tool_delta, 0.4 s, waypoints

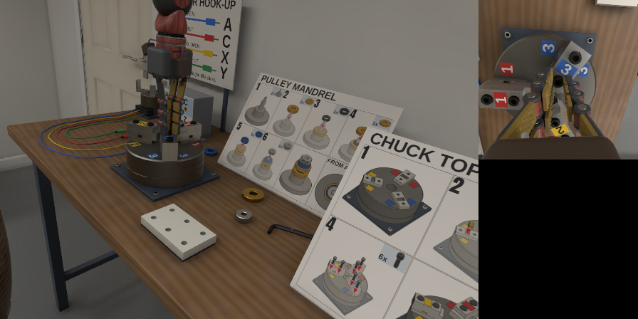R -142 255 728, -1 100 0, -61 0 -80, 13. Camera 408, 5 41 91, 99 -11 0

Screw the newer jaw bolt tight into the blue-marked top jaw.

R501501499500502611515
